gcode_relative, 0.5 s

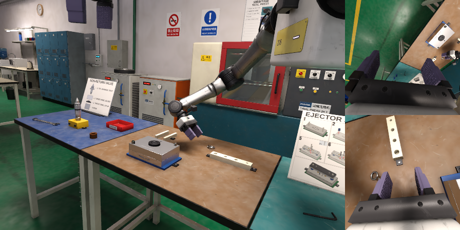R 320 -373 94, -68 39 -62, 49 87 1, 52. L 568 133 522, 4 -5 -100, -8 -100 4, 94. Base. Camera 289 629 439, 15 -96 -24, -98 -16 6

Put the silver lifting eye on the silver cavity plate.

T1 G91 G1 X-29.1 Y-19.5 Z-4.5 A1.1 B1.8 C-32.2 S52.3
